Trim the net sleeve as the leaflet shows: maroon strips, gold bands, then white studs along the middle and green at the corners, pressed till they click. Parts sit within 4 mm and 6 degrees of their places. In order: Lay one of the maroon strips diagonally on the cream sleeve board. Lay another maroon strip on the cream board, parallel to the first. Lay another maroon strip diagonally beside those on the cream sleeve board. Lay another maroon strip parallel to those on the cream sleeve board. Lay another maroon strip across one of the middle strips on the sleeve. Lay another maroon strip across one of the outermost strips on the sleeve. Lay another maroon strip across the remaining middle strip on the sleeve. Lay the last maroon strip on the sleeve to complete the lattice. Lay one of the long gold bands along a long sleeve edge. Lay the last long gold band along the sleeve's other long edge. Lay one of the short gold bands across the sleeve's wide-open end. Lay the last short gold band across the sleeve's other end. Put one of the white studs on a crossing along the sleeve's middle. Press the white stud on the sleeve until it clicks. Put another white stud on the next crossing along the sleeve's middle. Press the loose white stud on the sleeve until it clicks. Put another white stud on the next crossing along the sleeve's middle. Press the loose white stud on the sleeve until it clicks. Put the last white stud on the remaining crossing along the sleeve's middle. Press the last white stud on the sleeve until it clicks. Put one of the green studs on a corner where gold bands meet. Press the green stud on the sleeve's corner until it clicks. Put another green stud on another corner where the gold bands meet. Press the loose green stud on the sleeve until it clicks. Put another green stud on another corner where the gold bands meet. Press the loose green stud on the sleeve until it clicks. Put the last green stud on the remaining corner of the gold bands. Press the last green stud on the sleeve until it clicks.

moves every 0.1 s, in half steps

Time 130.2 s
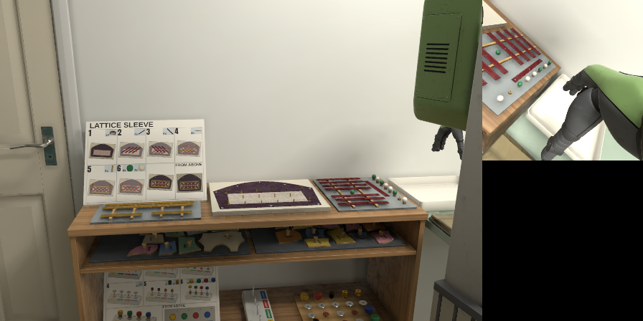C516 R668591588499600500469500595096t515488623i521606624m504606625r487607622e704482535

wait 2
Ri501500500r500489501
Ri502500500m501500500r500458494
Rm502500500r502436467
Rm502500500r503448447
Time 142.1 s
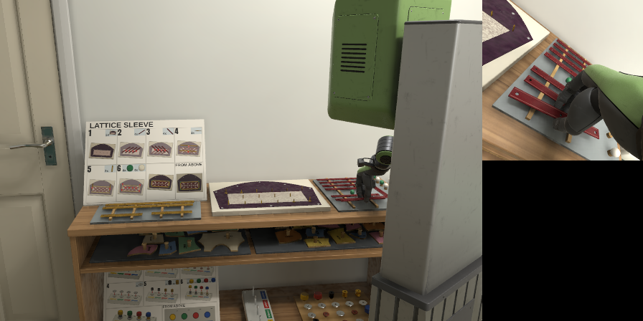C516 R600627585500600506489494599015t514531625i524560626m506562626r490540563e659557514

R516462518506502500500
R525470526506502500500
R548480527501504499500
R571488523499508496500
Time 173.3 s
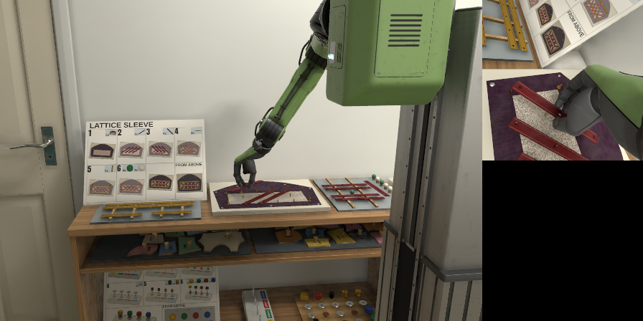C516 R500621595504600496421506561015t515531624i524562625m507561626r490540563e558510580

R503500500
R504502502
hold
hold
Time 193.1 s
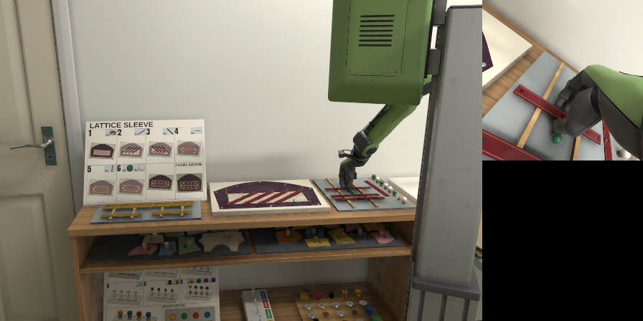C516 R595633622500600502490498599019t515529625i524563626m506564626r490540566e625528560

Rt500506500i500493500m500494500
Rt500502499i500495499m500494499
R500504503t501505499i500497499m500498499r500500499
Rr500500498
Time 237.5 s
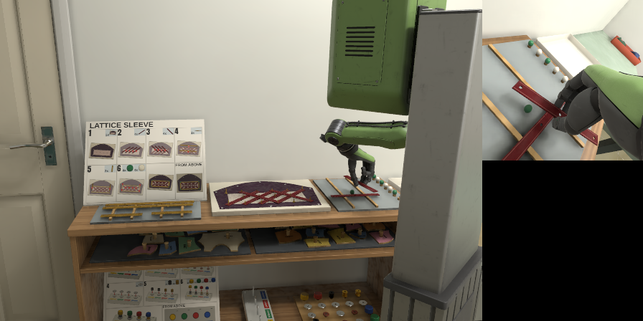C516 R599621603506600502591494542015t515531625i524562625m506561626r490541563e624562539

R496498501 B500500556
R496498501500500500500 B500500565
B500500572
B500500575
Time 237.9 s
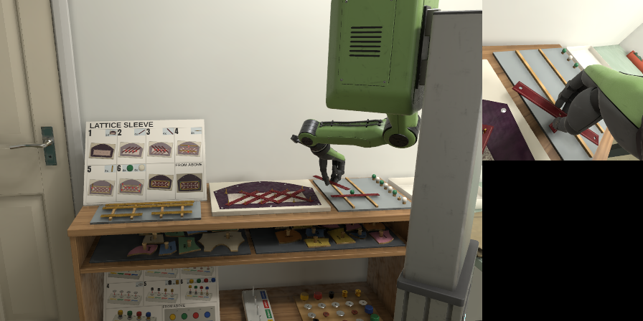C516 R571621605505600503582494557015t514531625i523562625m506561626r490541562e608562547

B500500576
B500500572
B500500566
B500500557
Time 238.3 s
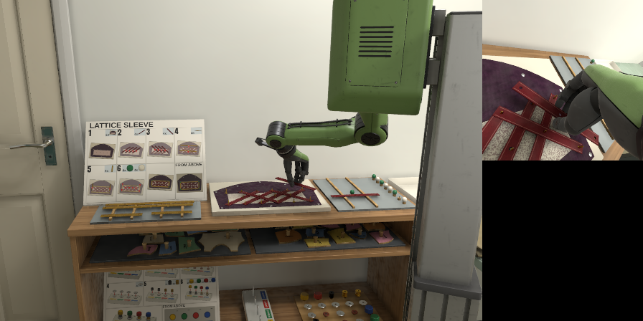C516 R541621601505600504568494573015t514531625i523562625m506561626r490541562e589562552

B500500545
B500500531
B500500516
R503502500
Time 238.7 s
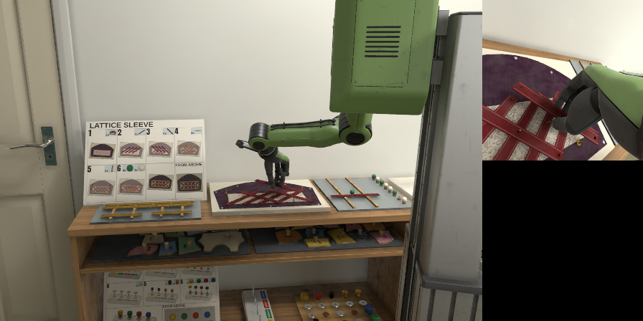C516 R526621597504600504560494580015t514531625i523562625m506561626r490541562e580562553

hold
hold
hold
hold
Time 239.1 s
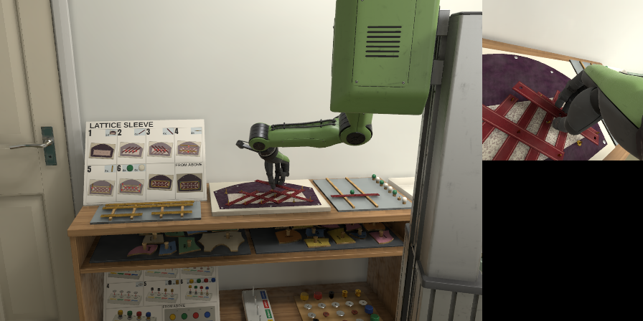C516 R527621598504600504560494580015t514531625i523562625m506561626r490541562e580562553

R499510499499500501500
R497518500
R497524500497498503500
R497522500497498503500
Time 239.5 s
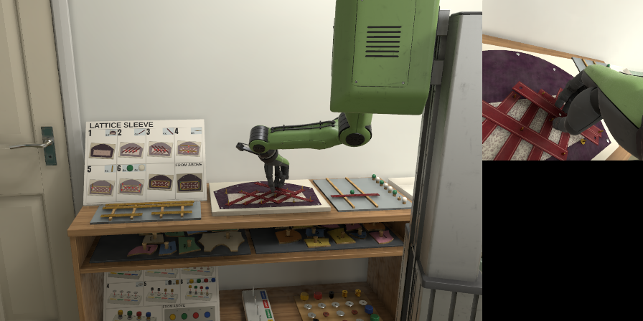C516 R526624598503600503560496580015t514531625i523562625m506561626r490541562e579563552

R499514499
hold
R500500500
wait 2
R500502500
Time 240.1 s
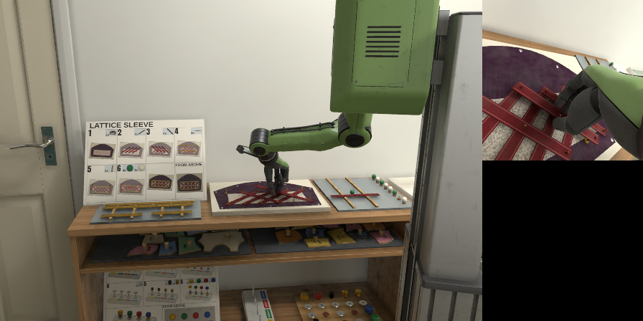C516 R526626597502600502560497580015t514531625i523562625m506561626r490541562e579563552

R500504500
R500506500
R499508501499500501500
R497510500
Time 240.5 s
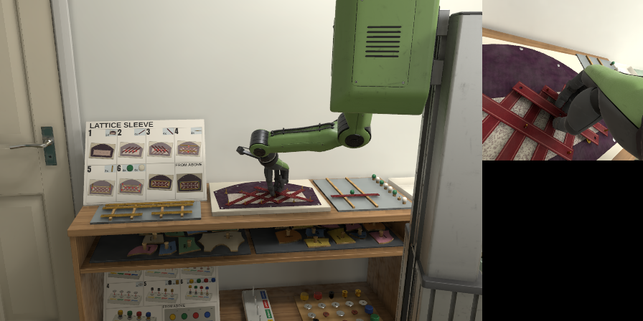C516 R526628598502600502560498580015t514531625i523562625m506561626r490541562e579564551

R499508499
R501506499
R501506499
R500504500
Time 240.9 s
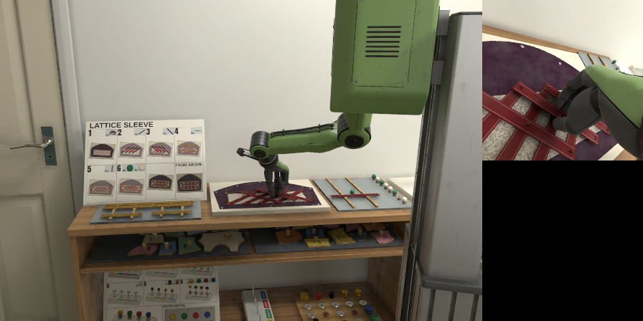C516 R526629597501600501560498580015t514532625i523562625m506561626r490541562e578564551

R500500500500500500500
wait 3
Rt501503499m500498499
Rt500501500i500499500m500499500
Rt500499500i500501500m500501500
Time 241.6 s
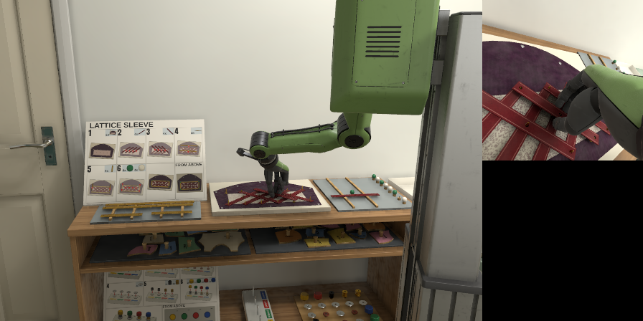C516 R526629597501600501560498580015t514531625i523562625m506561626r490541562e578564551

Rt500498500i500502500m500502500
Rt500497500i500504500m500503500
Rt500496500i500504500m500504500
Rt500496500i500502500
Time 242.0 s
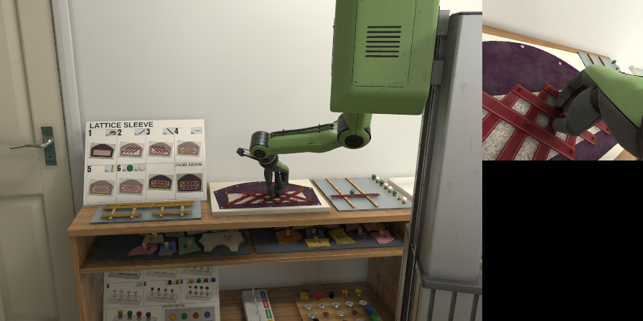C516 R526629597502600501560498580021t514529625i523566625m506565626r490541562e578564551

Rt500496500
Ri500499500
R500498500t500497500
R500494500
R500486500501500499500t500499500m500501500r500500501
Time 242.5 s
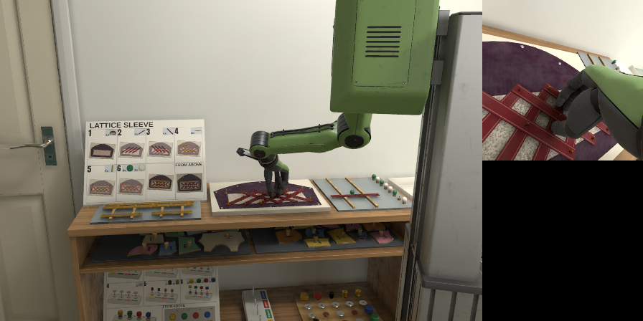C516 R526629597502600501560498580026t514525624i523566625m506566626r490541562e578564551

R500480500t501501500m500500499r500500502
R501476504504498499500t501502500r500500503
R502472509504496499500
R507474520507492499500i500501500r500500502
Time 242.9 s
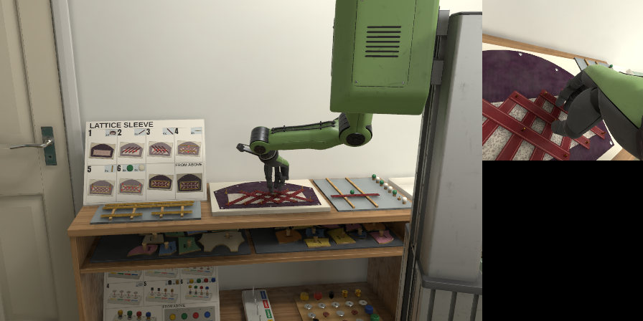C516 R526624598503600504559495581025t515526624i523566625m506566625r490540565e580562553

R515478535511488501500t500501500
R523480550515482502500
R526476557517474504500
R529478554515470502500
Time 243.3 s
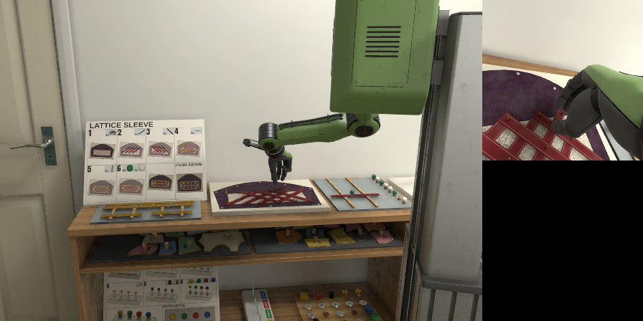C516 R530619608500599514548488587024t515527624i523567625m506566625r490540566e587556558

R531484544513468499500
R532492533509466498500
R534498523506464495500
R532502515503464495500
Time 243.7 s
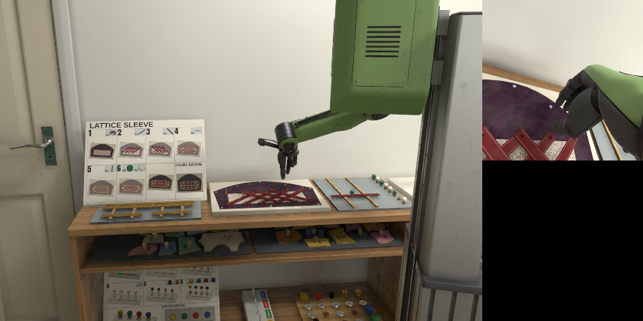C516 R537617616497598521525481595024t515527624i523567625m506566625r490540566e598544565

R527502506499466496500
R520502498496466496500
R516500494495466494500
R511502488493466495500
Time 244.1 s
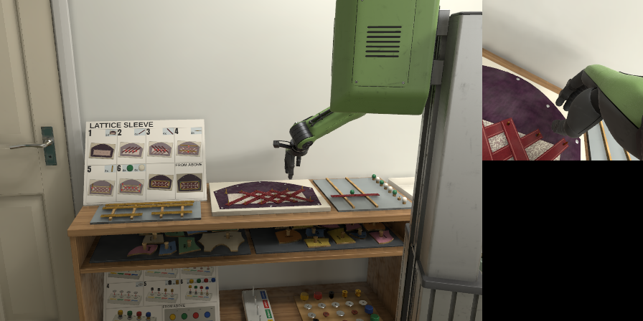C516 R542618617496598519500481598024t515527624i523567625m506566625r490540566e604532570

R505502482490466495500
R506506476489466494500
R509508471488468492500
R513510464485468492500
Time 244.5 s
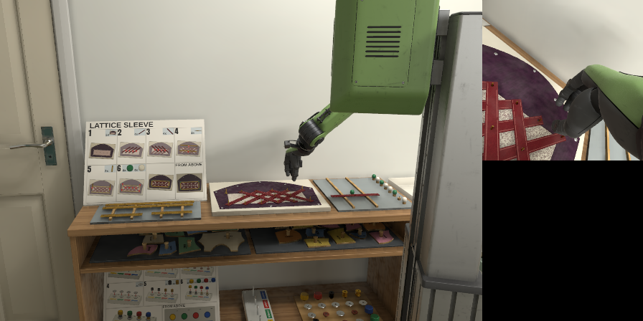C516 R543619612497599510475489596024t515527624i523567625m506566625r490540566e604522575

R515512460483470493500
R515512463483476493500
R513510470488482495500
R510506481493490495500
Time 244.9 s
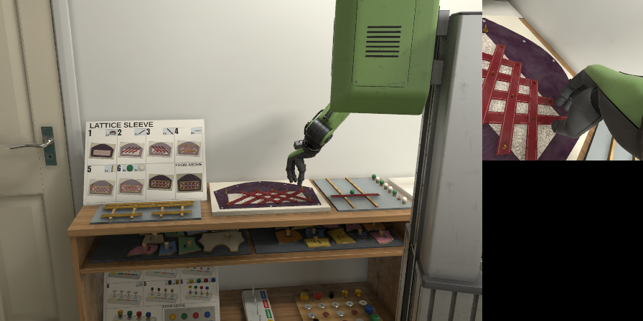C516 R546621604500600500458501591024t515527624i523567625m506566625r490540566e602514578

hold
hold
hold
B500500498
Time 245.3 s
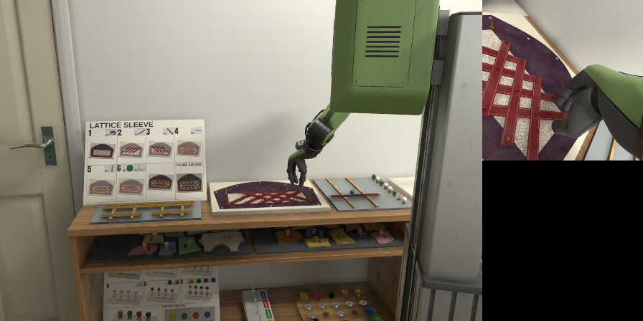C516 R547621603501600499456502590024t515527624i523567625m506566625r490540566e602514578

B500500487
B500500470
R503500500 B500500451
B500500439
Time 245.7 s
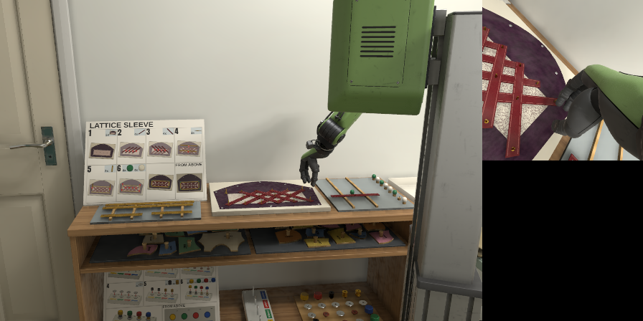C516 R561621605501600498466502594024t515527624i523567625m506566625r490540566e611514576

R504500502 B500500432
B500500432
B500500436
B500500446
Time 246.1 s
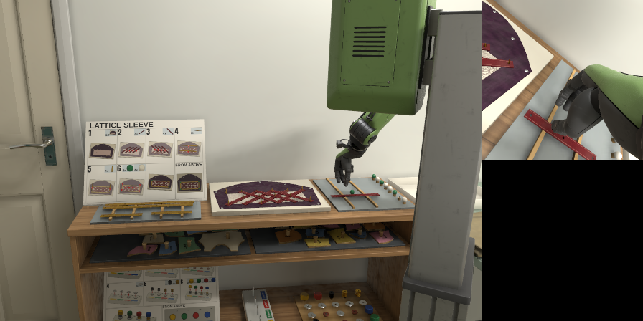C516 R590621605501600498484502599024t515527624i523567625m506566625r490540566e633513567

B500500460
B500500478
R496498498
R494498500
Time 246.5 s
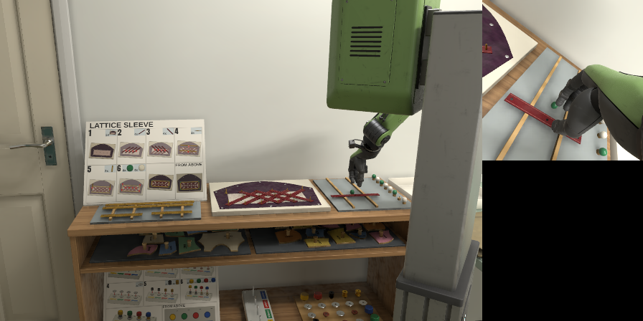C516 R598621603501600498490502599024t515527624i523567625m506566625r490540566e642514561

hold
hold
hold
R505508503503500500500
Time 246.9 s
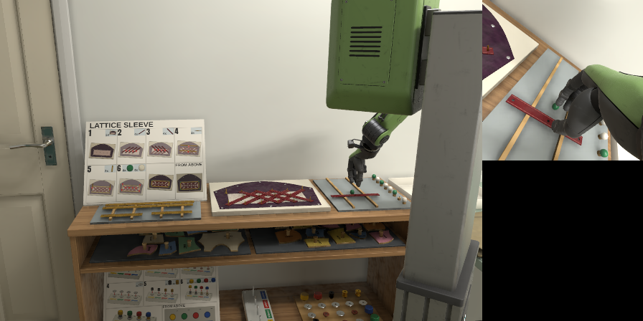C516 R598621604501600498490502599024t515527624i523567625m506566625r490540566e641513562

R507518505
R505526503
R503528500503500500500
R500528497
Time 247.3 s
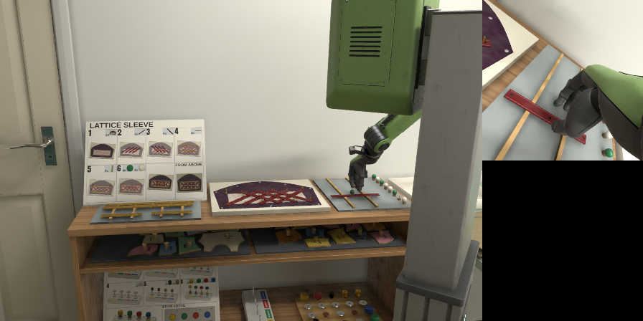C516 R599627604501600500490500599024t515527624i523567625m506566625r490540566e644522554

R496528496501500501500
R496526498
R497522500
R500516500
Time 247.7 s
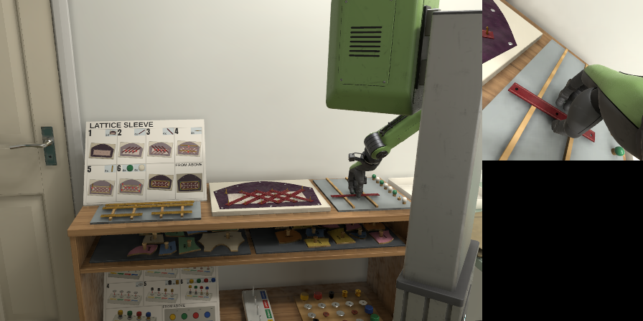C516 R599632604500600501490499599024t515527624i523567625m506566625r490540566e645531548

R500512500
hold
R499502501
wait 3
Rt500505500i500495500m500495500
